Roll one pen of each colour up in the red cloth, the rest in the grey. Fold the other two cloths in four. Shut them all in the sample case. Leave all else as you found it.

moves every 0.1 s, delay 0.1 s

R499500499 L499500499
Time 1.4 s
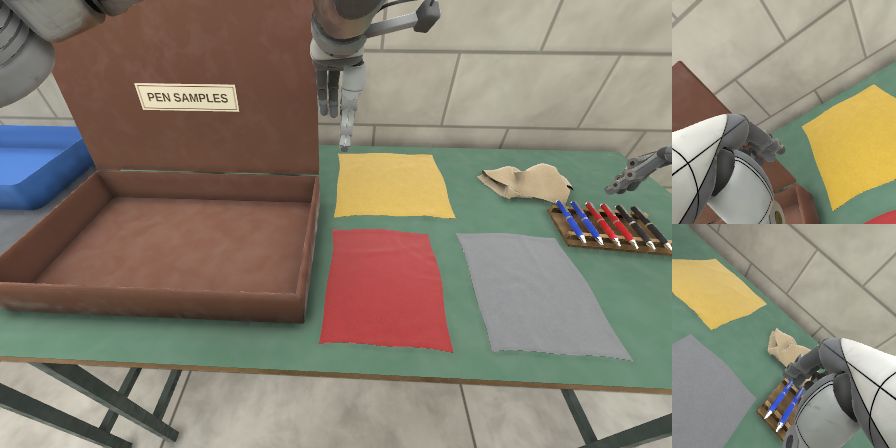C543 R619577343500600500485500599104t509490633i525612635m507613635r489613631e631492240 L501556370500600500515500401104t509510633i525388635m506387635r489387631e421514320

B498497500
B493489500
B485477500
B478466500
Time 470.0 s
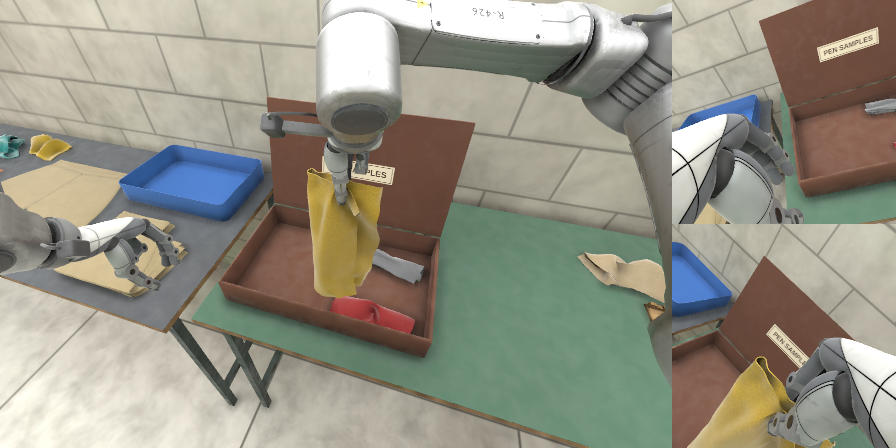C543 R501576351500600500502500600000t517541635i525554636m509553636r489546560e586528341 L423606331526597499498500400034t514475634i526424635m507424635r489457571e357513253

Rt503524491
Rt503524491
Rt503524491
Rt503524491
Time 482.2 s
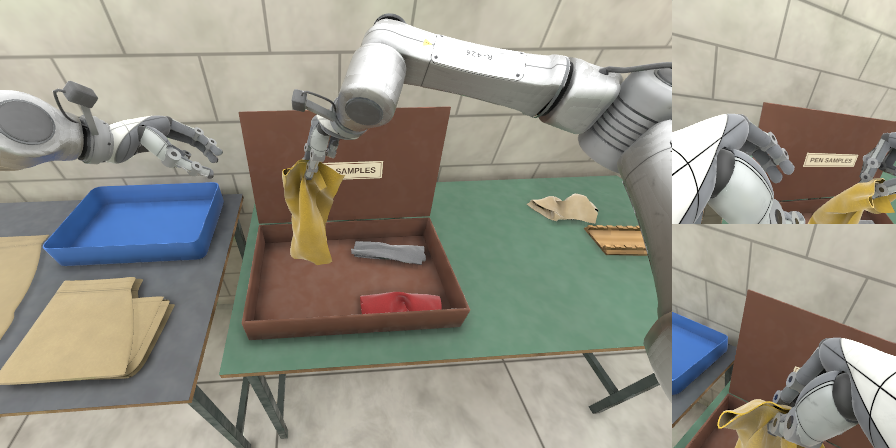C543 R485583378466594495485500599000t517541635i525554636m509553636r489546560e594541342 L442573367576564511515500401040t514477634i526421635m507421635r489457571e360522265

Rt503524491 B504521483
Rt503524491 B502510492
Rt503524491
Rt503524491
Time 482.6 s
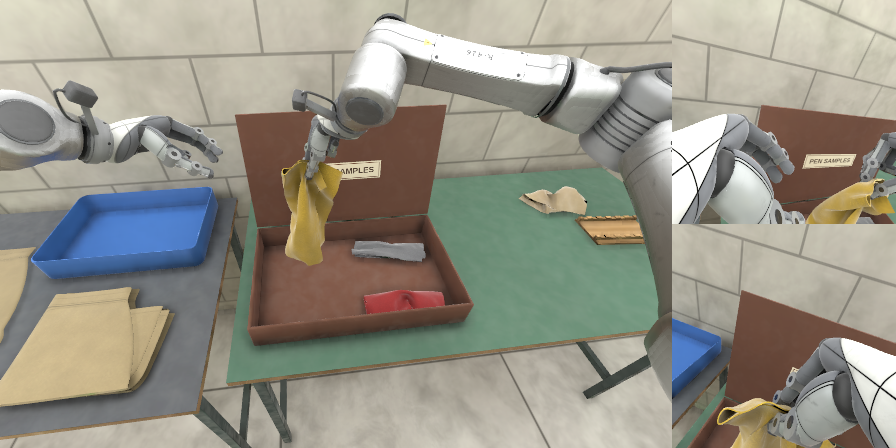C543 R485583378466594495485500599000t517541635i525554636m509553636r489546560e593541341 L442573367576564511515500401040t514477634i526421635m507421635r489457571e359522267

Rt503524491
Rt503524491
Rt503524491
Rt503524491
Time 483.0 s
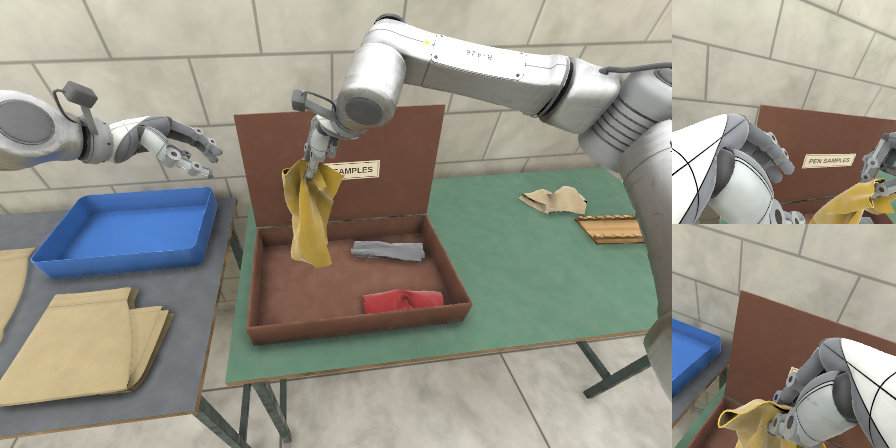C543 R485583378466594495485500599000t517541635i525554636m509553636r489546560e592541341 L442572367576564511515500401040t514477634i526421635m507421635r489457571e358522267

Rt503524491
Rt503524491
Rt503524491
Rt503524491
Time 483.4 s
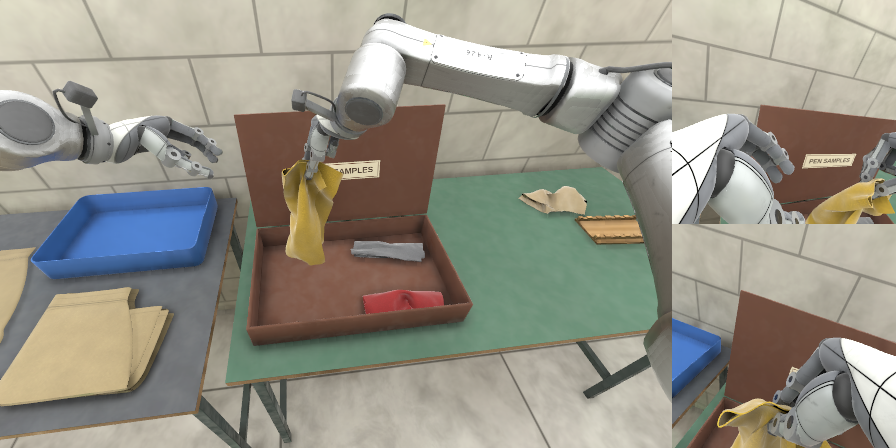C543 R485583378466594495485500599000t517541635i525554636m509553636r489546560e592541341 L442572367576564511515500401040t514477634i526421635m507421635r489457571e358522267

Rt503524491
Rt503524491
Rt503524491
Rt503524491
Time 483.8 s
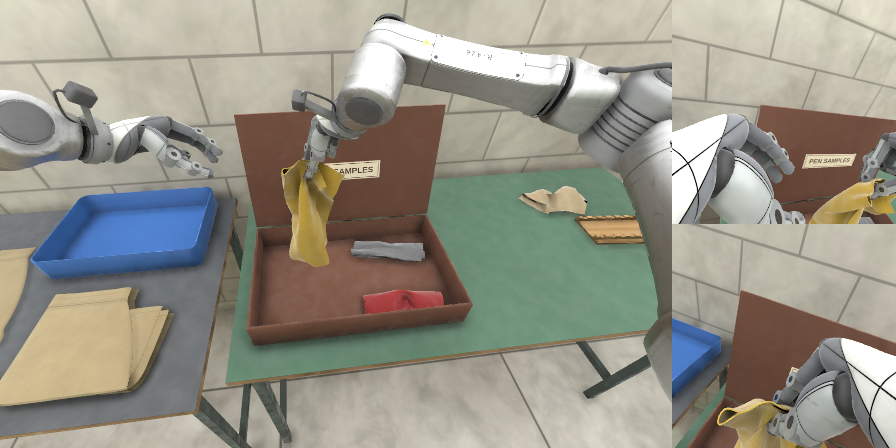C543 R485583378466594495485500599000t517541635i525554636m509553636r489546560e592541341 L442572367576564511515500401040t514477634i526421635m507421635r489457571e358522267

Rt503524491
Rt503524491
Rt503524491
Rt503524491
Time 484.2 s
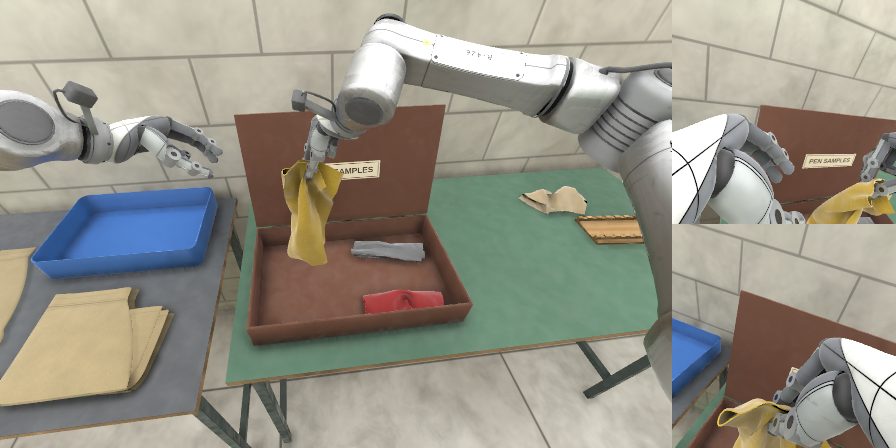C543 R485583378466594495485500599000t517541635i525554636m509553636r489546560e592541341 L442572367576564511515500401040t514477634i526421635m507421635r489457571e358522267

Rt503524491
Rt503524491
Rt503524491
Rt503524491
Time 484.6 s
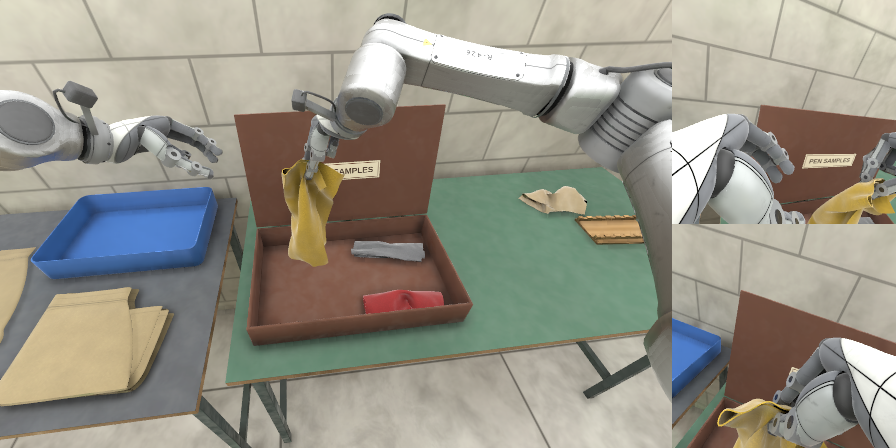C543 R485583378466594495485500599000t517541635i525554636m509553636r489546560e592541341 L442572367576564511515500401040t514477634i526421635m507421635r489457571e358522267

Rt503524491
Rt503524491
Rt503524491
Rt503524491
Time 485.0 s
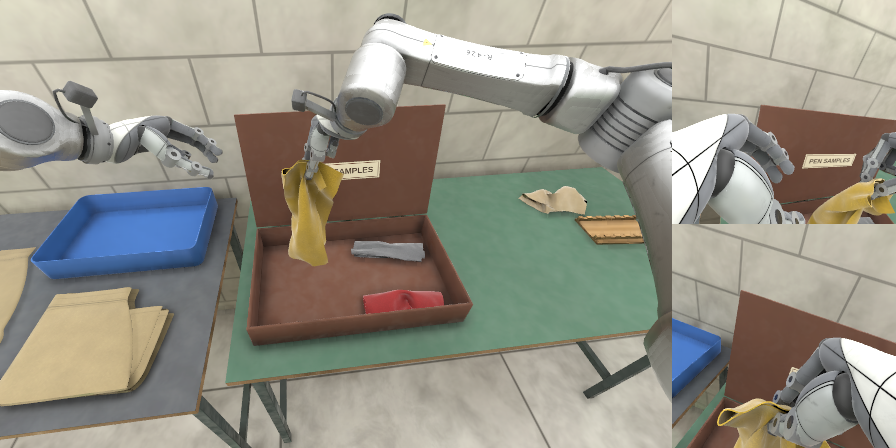C543 R485583378466594495485500599000t517541635i525554636m509553636r489546560e592541341 L442572367576564511515500401040t514477634i526421635m507421635r489457571e358522267

Rt503524491
Rt503524491
Rt503524491
Rt503524491
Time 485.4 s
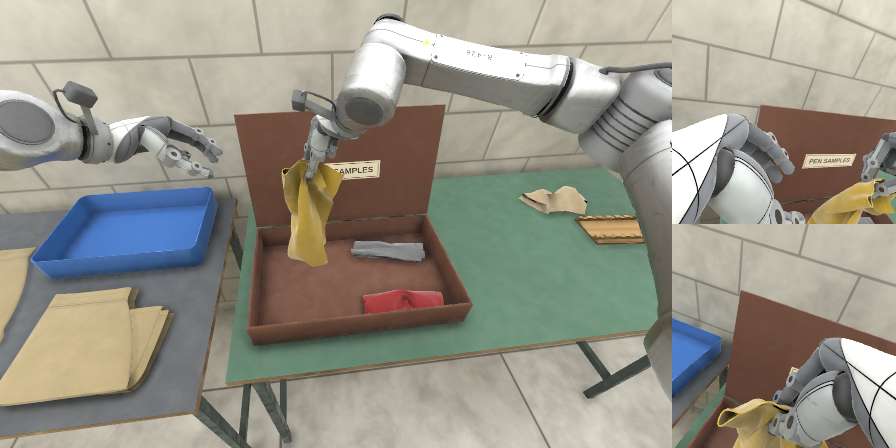C543 R485583378466594495485500599000t517541635i525554636m509553636r489546560e592541341 L442572367576564511515500401040t514477634i526421635m507421635r489457571e358522267

Rt503524491
Rt503524491
Rt503524491
Rt503524491
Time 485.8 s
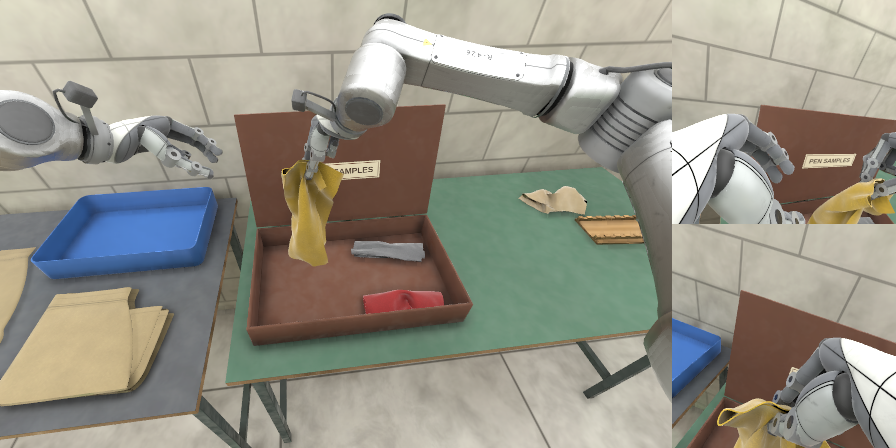C543 R485583378466594495485500599000t517541635i525554636m509553636r489546560e592541341 L442572367576564511515500401040t514477634i526421635m507421635r489457571e358522267

Rt503524491
Rt503524491
Rt503524491
Rt503524491
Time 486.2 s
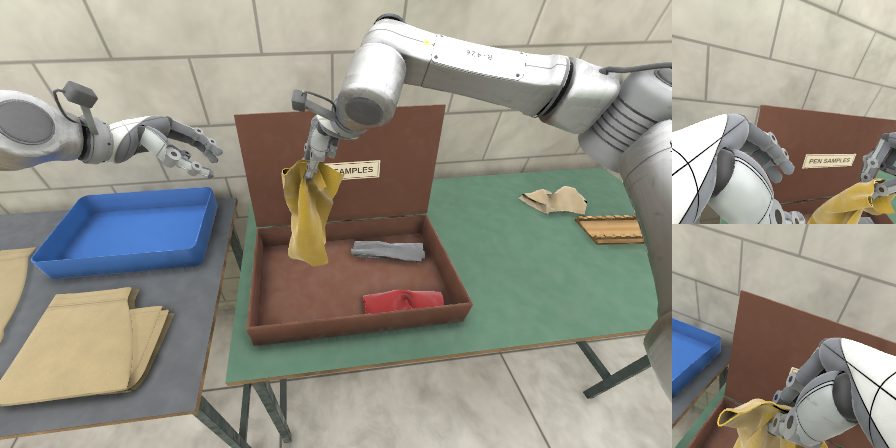C543 R485583378466594495485500599000t517541635i525554636m509553636r489546560e592541341 L442572367576564511515500401040t514477634i526421635m507421635r489457571e358522267

Rt503524491
Rt503524491
Rt503524491
Rt503524491
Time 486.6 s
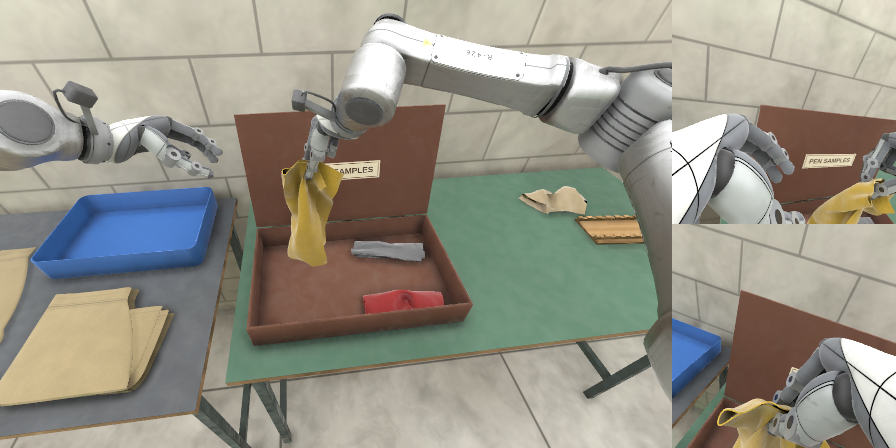C543 R485583378466594495485500599000t517541635i525554636m509553636r489546560e592541341 L442572367576564511515500401040t514477634i526421635m507421635r489457571e358522267

Rt503524491
Rt503524491
Rt503524491
Rt503524491
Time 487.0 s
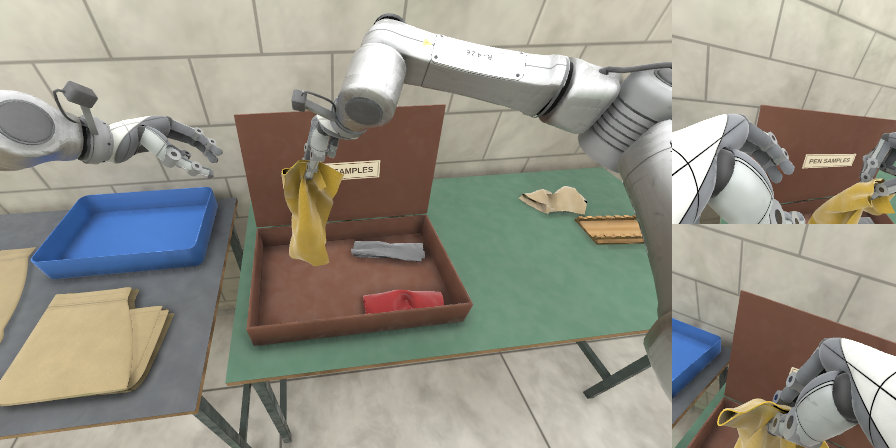C543 R485583378466594495485500599000t517541635i525554636m509553636r489546560e592541341 L442572367576564511515500401040t514477634i526421635m507421635r489457571e358522267

Rt503524491
Rt503524491
Rt503524491
Rt503524491
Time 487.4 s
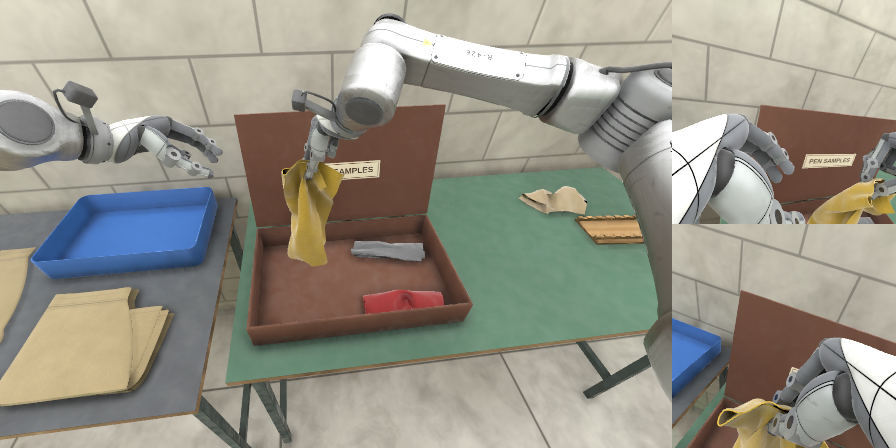C543 R485583378466594495485500599000t517541635i525554636m509553636r489546560e592541341 L442572367576564511515500401040t514477634i526421635m507421635r489457571e358522267

Rt503524491
Rt503524491
Rt503524491 L502500499i500499500m500499500
Rt503524491 L508500499500499501500t500503500i500497500m500497500
Rt503524491 L516500499500498502500
Rt503524491 L526500500499497504500
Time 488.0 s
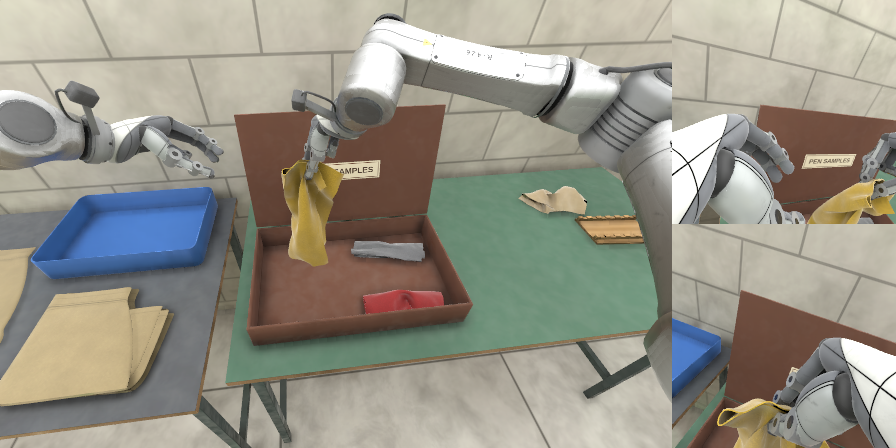C543 R485583378466594495485500599000t517541635i525554636m509553636r489546560e592541341 L443572367575565512515500401041t514478634i526420635m507420635r489457571e359520268

Rt503524491 L532500500499495505500
Rt503524491 L534500500499495505500
Rt503524491 L532498499499495505500e564437521
Rt503524491 L526497499500496504500e542465514
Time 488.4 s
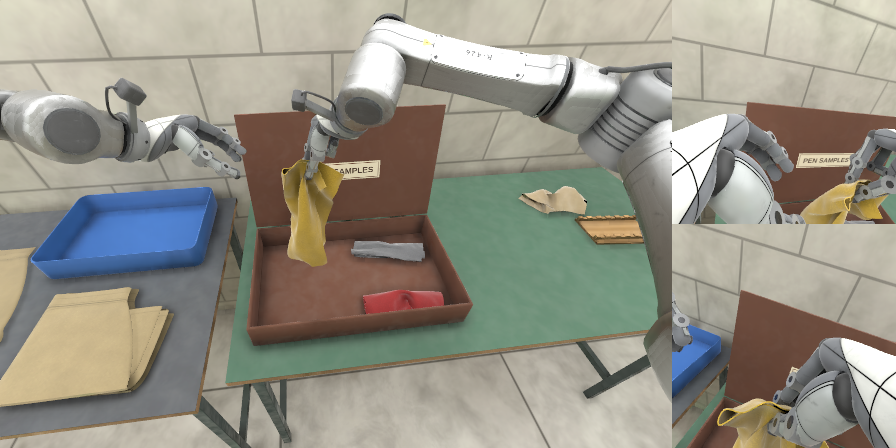C543 R485584378466594495485500599000t517541635i525554636m509553636r489546560e592541341 L454573368571568515521500402045t514480634i526418635m507418636r489457571e376498277

Rt503524491 L516500500500497504500e518489509
Rt503524491 L510503501500497503500e510497508
Rt503524491 L511504500500497503500e513496509
Rt503524491 L516504500500497502500e516495510
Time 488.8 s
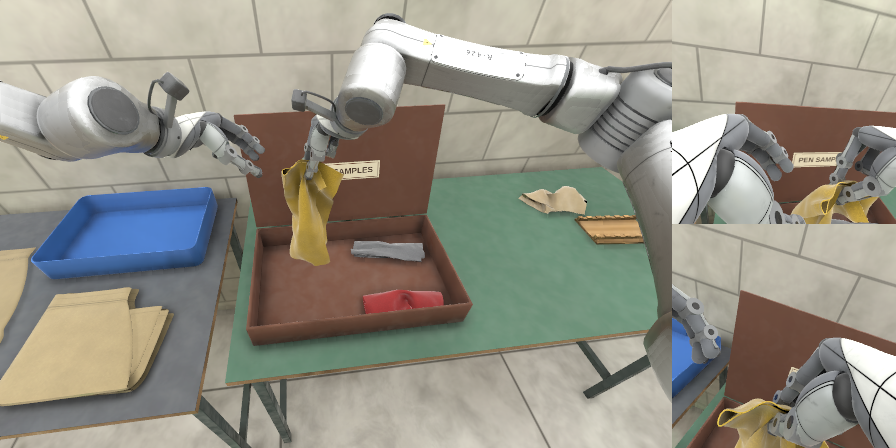C543 R485583378466594495485500599000t517541635i525554636m509553636r489546560e592541341 L462573369567572518526500403045t514480634i526418635m507418636r489457571e388488282

Rt503524491 L521509501
Rt503524491 L523514502500499501500
Rt503524491 L520517503
Rt503524491 L515516502
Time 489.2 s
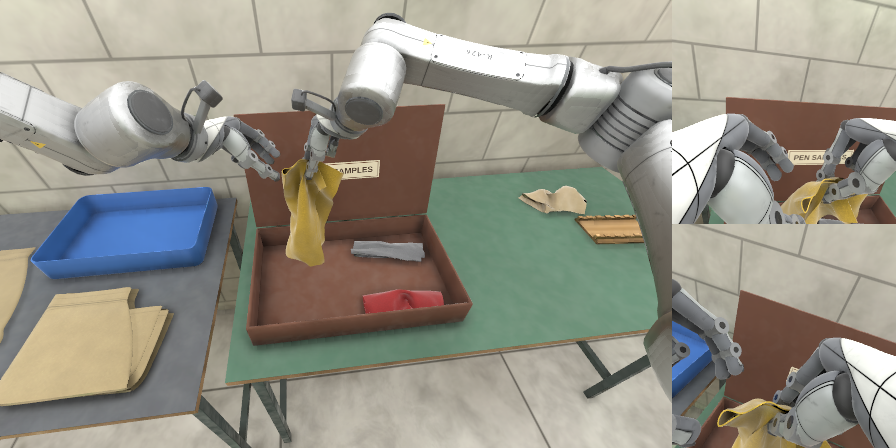C543 R485583378466594495485500599000t517541635i525554636m509553636r489546560e592541341 L470576370564574519528500404045t514480634i526418635m507418636r489457571e395486288

Rt503524491 L511513501
Rt503524491 L507509500
Rt503524491
Rt503524491
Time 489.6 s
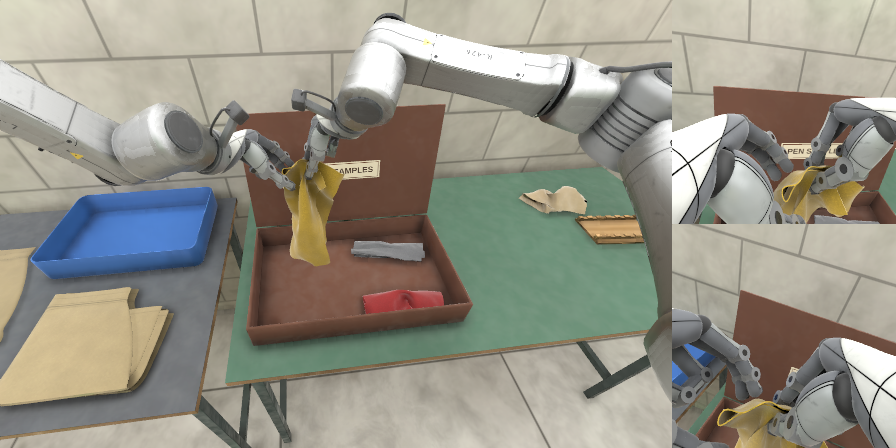C543 R485583378466594495485500599000t517541635i525554636m509553636r489546560e592541341 L475582371564574519528500404045t514480634i526418635m507418636r489457571e400488294

Rt503524491 L500500499
Rt503524491
Rt503524491
Rt503524491
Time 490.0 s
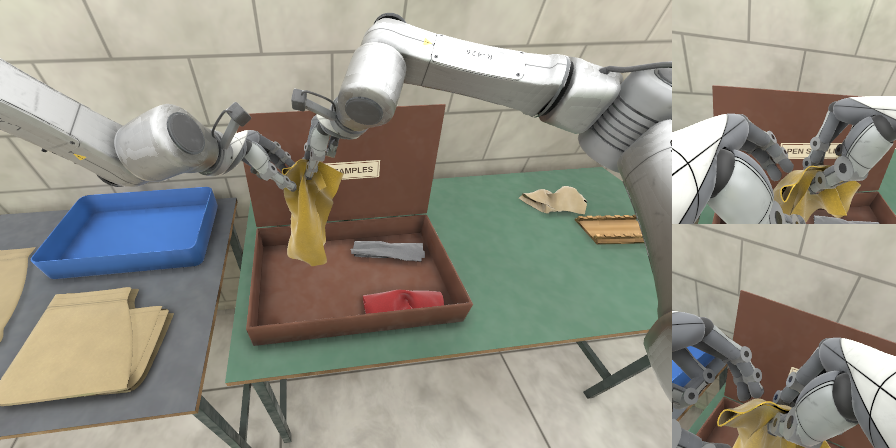C543 R485583378466594495485500599000t517541635i525554636m509553636r489546560e592541341 L475582371564574519528500404045t514480634i526418635m507418636r489457571e401489295

Rt503524491
Rt503524491
Rt503524491
Rt503524491
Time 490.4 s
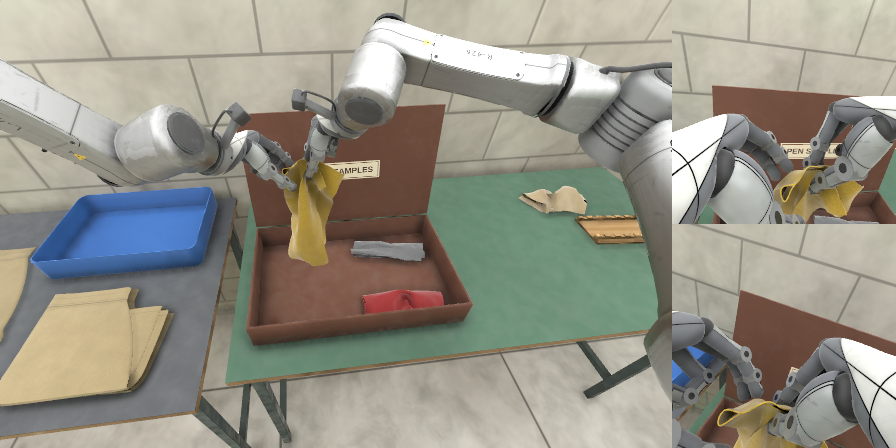C543 R485583378466594495485500599000t517541635i525554636m509553636r489546560e592541341 L475582371564574519528500404045t514480634i526418635m507418636r489457571e401489295

Rt503524491
Rt503524491
Rt503524491
Rt503524491
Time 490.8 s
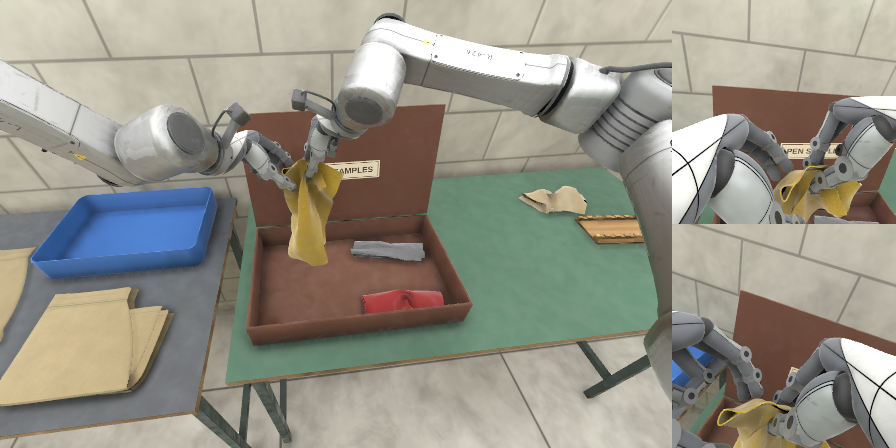C543 R485583378466594495485500599000t517541635i525554636m509553636r489546560e592541341 L475582371564574519528500404045t514480634i526418635m507418636r489457571e401489295

Rt503524491
Rt503524491
Rt503524491
Rt503524491
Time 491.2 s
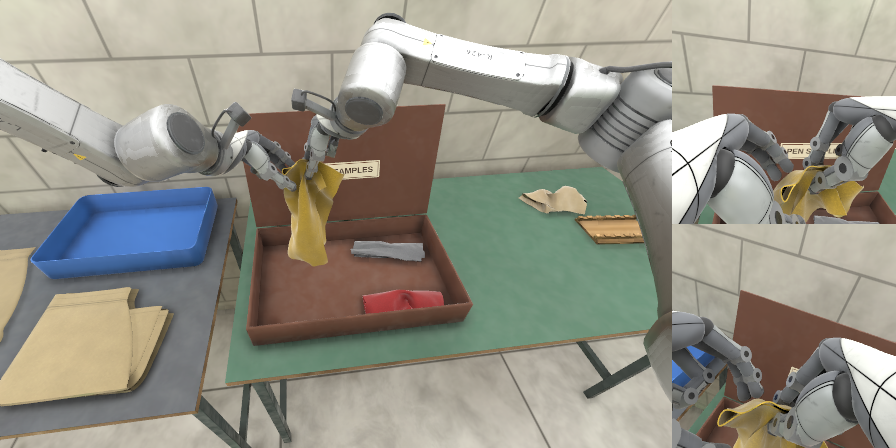C543 R485583378466594495485500599000t517541635i525554636m509553636r489546560e592541341 L475582371564574519528500404045t514480634i526418635m507418636r489457571e401489295

Rt503524491
Rt503524491
Rt503524491
Rt503524491
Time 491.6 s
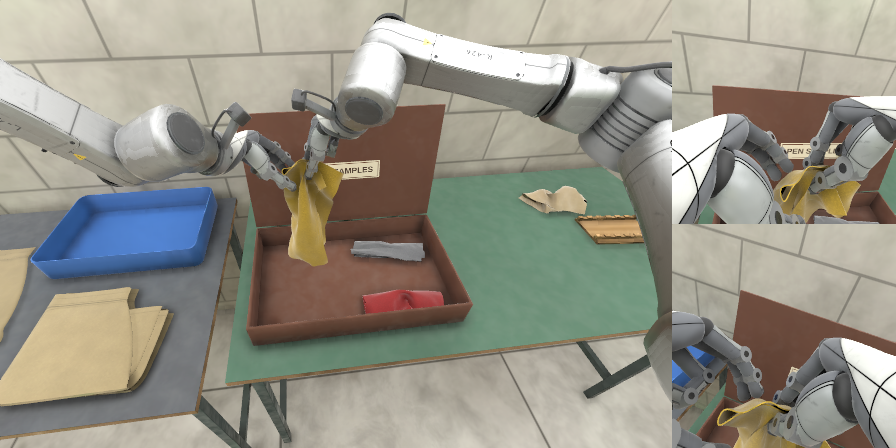C543 R485583378466594495485500599000t517541635i525554636m509553636r489546560e592541341 L475582371564574519528500404045t514480634i526418635m507418636r489457571e401489295

Rt503524491
Rt503524491
Rt503524491
Rt503524491
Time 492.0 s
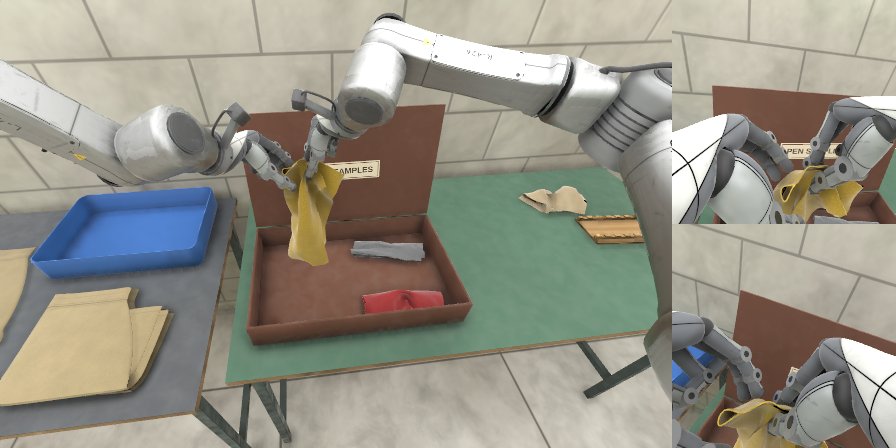C543 R485583378466594495485500599000t517541635i525554636m509553636r489546560e592541341 L475582371564574519528500404045t514480634i526418635m507418636r489457571e401489295

Rt503524491
Rt503524491
Rt503524491
Rt503524491
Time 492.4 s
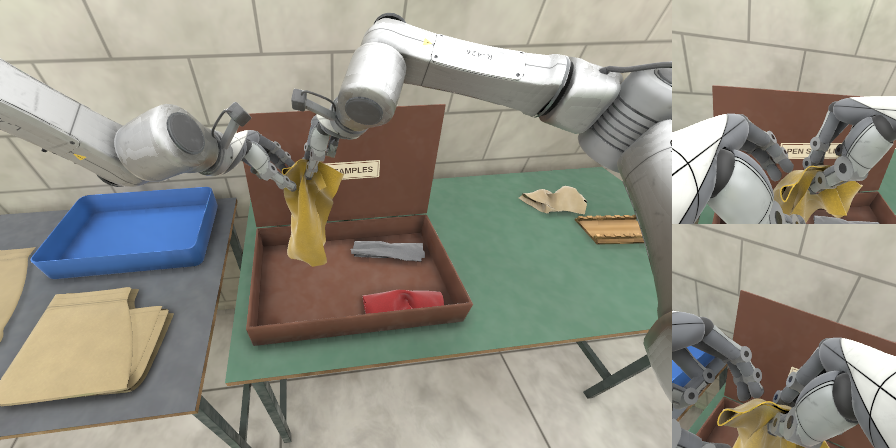C543 R485583378466594495485500599000t517541635i525554636m509553636r489546560e592541341 L475582371564574519528500404045t514480634i526418635m507418636r489457571e401489295

Rt503524491
Rt503524491
Rt503524491 Lt500498500m500501500
Rt503524491 Lt501494500i500504500m500505500
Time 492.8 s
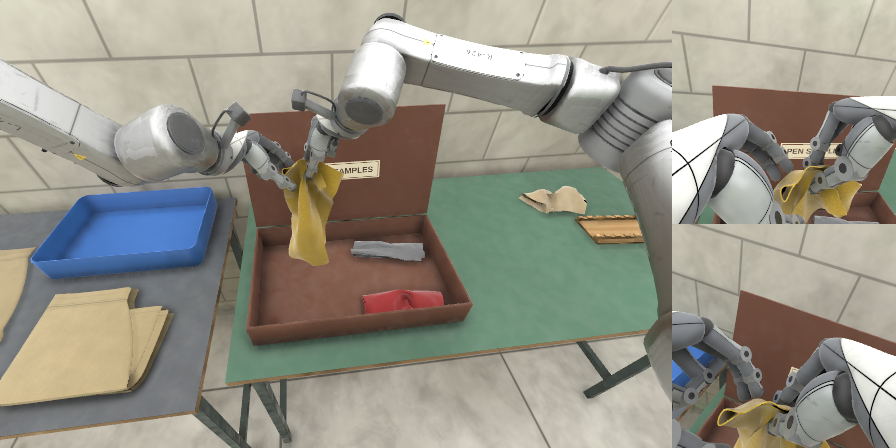C543 R485583378466594495485500599000t517541635i525554636m509553636r489546560e592541341 L475582371564574519528500404045t514480634i526418635m507418636r489457571e401489295

Rt503524491 L500500499t501494500i500505500
Rt503524491 Lt501495500i500505500m500505500
Rt503524491 Lt501496500i500505500m500505500
Rt503524491 Lt501496500i500505500m500505500
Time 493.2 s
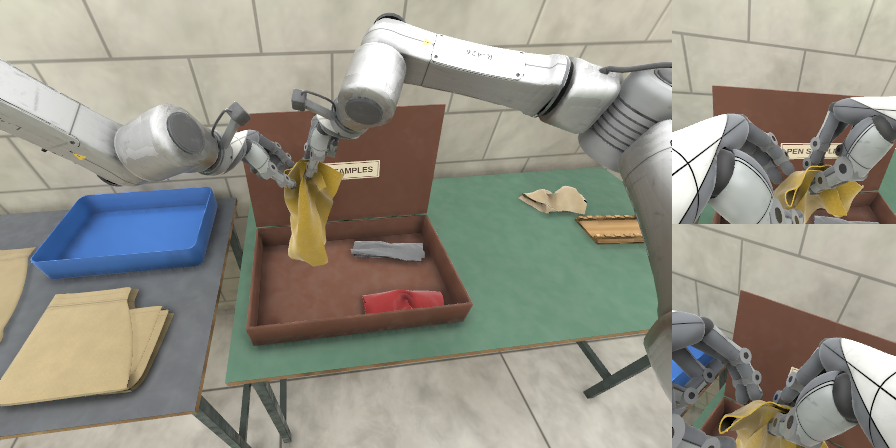C543 R485583378466594495485500599000t517541635i525554636m509553636r489546560e592541341 L475582371564574519528500404035t514474634i526423635m507423636r489457571e400489295

Rt503524491 Lt501496500i500505500m500505500
Rt503524491 Lt501496500i500505500m500505500
Rt503524491 Lt501496500i500505500m500505500
Rt503524491 Lt501496500i500505500m500506500
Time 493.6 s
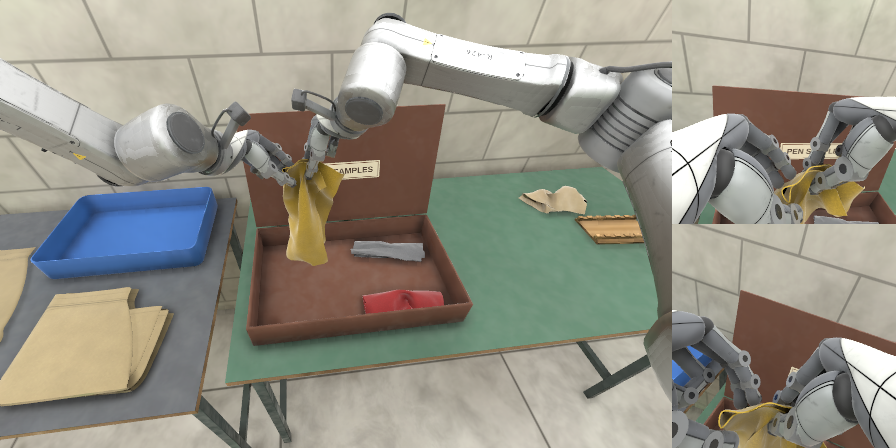C543 R485583378466594495485500599000t517541635i525554636m509553636r489546560e592541341 L475582371564574519528500404024t515470634i526429635m507430636r489457571e400489295

Rt503524491 Lt501496500i500505500m500506500
Rt503524491 Lt501496500i500505500m500506500
Rt503524491 Lt501496500i500505500m500506500
Rt503524491 Lt501496500i500505500m500506500
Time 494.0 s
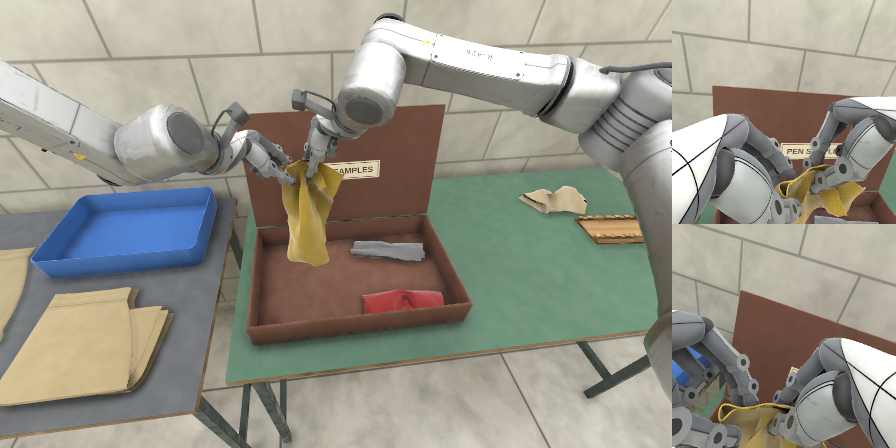C543 R485583378466594495485500599000t517541635i525554636m509553636r489546560e592541341 L475582371564574519528500404012t516465634i526435636m507437636r489457571e400489295

Rt503524491 Lt501496500i500505500m500506500
Rt503524491 Lt501496500i500506500m500506500
Rt503524491 Lt501496500i500506500m500506499
Rt503524491 Lt501495500i500506499m500505499
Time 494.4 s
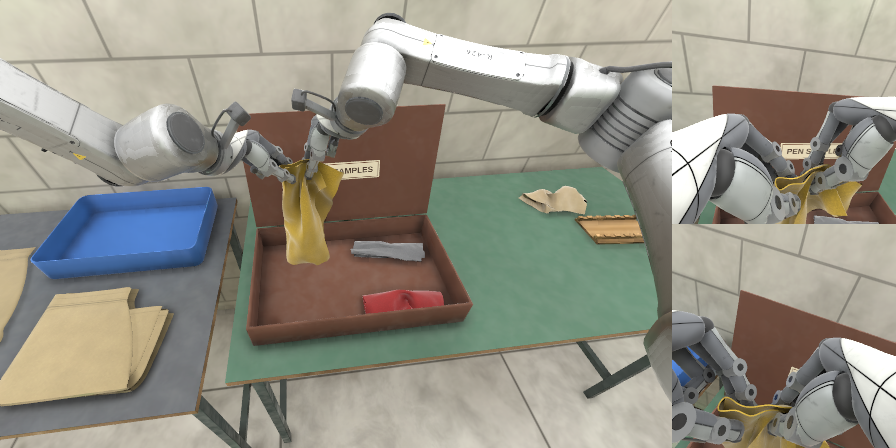C543 R485583378466594495485500599000t517541635i525554636m509553636r489546560e592541341 L475582371564574519528500404001t517460634i526442636m507444636r489457571e400489295

Rt503524491 Lt501494500i499506499
Rt503524491 Lt501495499i499504499
Rt503524491 Lt502486496i498508498m499509496r500500498
Rt503524491 Lt503478492i496512496m498513494r500500497
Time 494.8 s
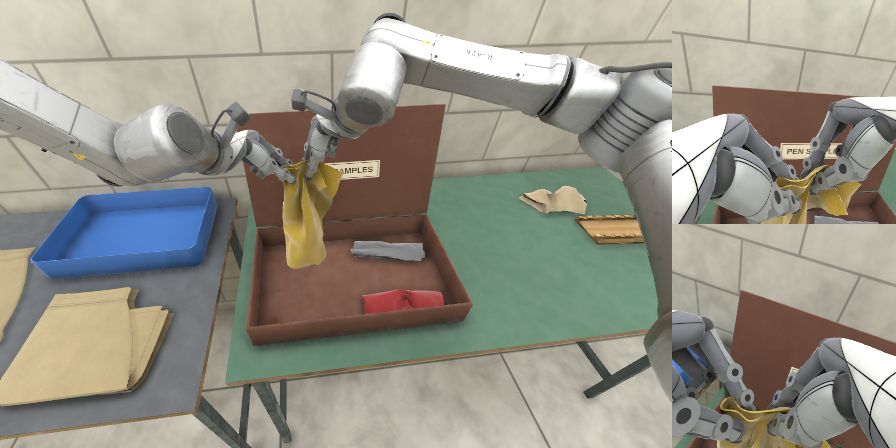C543 R485583378466594495485500599000t517541635i525554636m509553636r489546560e592541341 L475582371564574519528500404000t517460636i527445636m507445637r489457571e400489295

Rt503524491 Lt503475490i496512495m498514492r500500497
Rt503524491 Lt503475490i496512495r500500497
Rt503524491 Lt503475491r500500497
Rt503524491 L500500499t503475491r500500497
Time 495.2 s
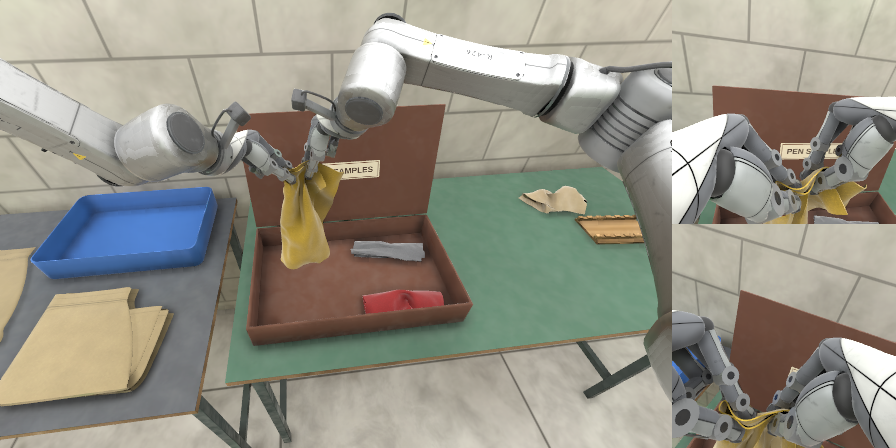C543 R485583378466594495485500599000t517541635i525554636m509553636r489546560e592541341 L475582371564574519528500404000t517460635i526448635m505447636r489456568e400489295

Rt503524491 L499500499t503475491m501511494r500499497
Rt503524491 Lt503475491r500499497
Rt503524491 Lt503475491r500499497
Rt503524491 L500500500t503474490r500499497
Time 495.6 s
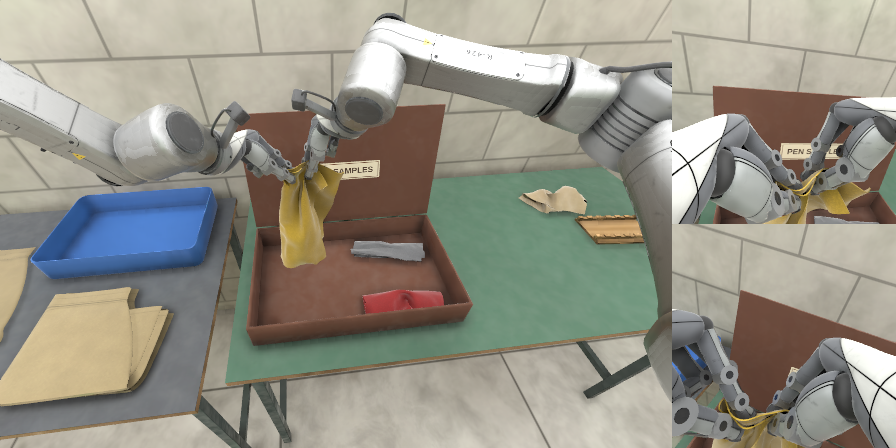C543 R485583378466594495485500599000t517541635i525554636m509553636r489546560e592541341 L475582371564574519528500404000t517461636i526449635m509447636r489456564e400489294

Rt503524491 Lt503474490
Rt503524491 Lt503474490r500499499
Rt503524491 L499501499t503474490r500499499
Rt503524491 Lt503474490
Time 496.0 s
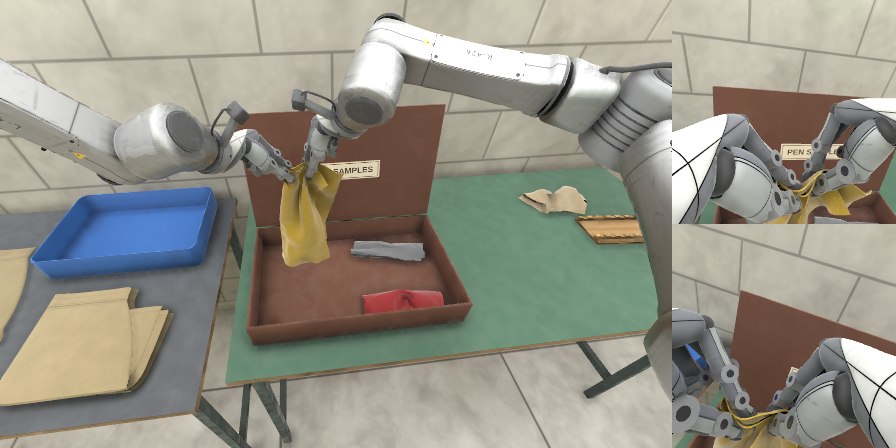C543 R485583378466594495485500599000t517541635i525554636m509553636r489546560e592541341 L475581372564574519528500404000t517461636i526449635m509447636r489454561e400489294

Rt503524491 Lt503474490
Rt503524491 L500500499t503474490
Rt503524491 Lt503474490
Rt503524491 Lt503474490
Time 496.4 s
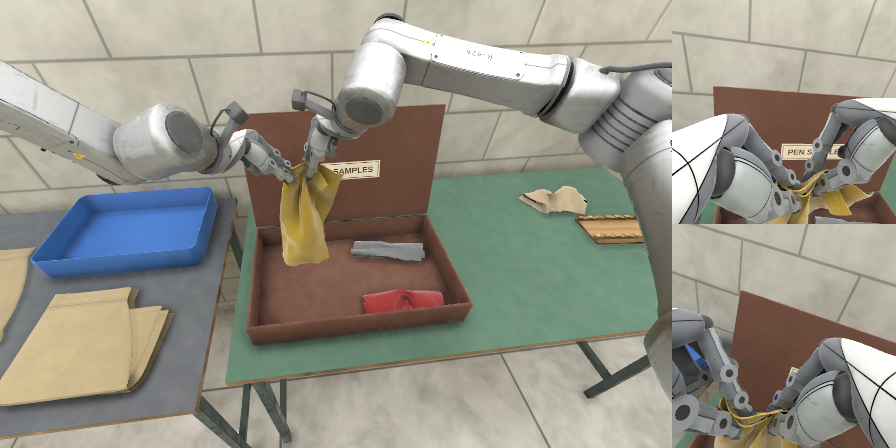C543 R485583378466594495485500599000t517541635i525554636m509553636r489546560e592541341 L474582372564574519528500404000t517461636i526449635m509447636r489454560e400489294

Rt503524491 L499500499t503474490
Rt503524491 Lt503474490
Rt503524491 Lt503474490
Rt503524491 Lt503474490
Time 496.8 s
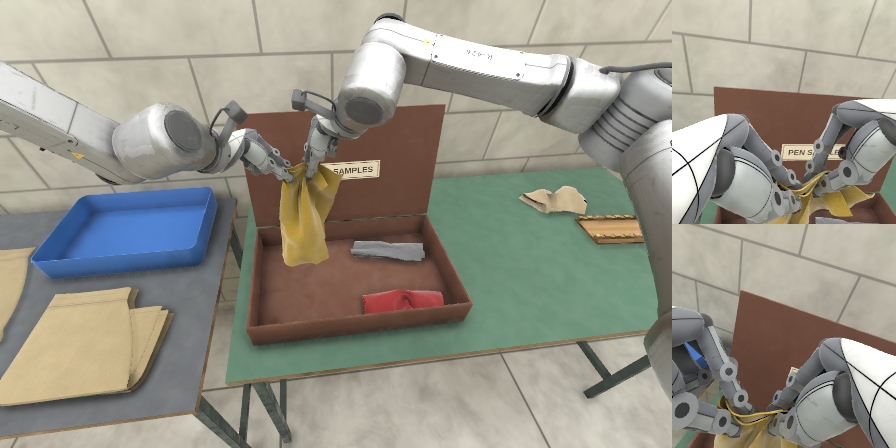C543 R485583378466594495485500599000t517541635i525554636m509553636r489546560e592541341 L474581372564574519528500404000t517461636i526449635m509447636r489454560e400489294

Rt503524491 Lt503474490
Rt503524491 Lt503474490
Rt503524491 Lt503474490
Rt503524491 Lt503474490
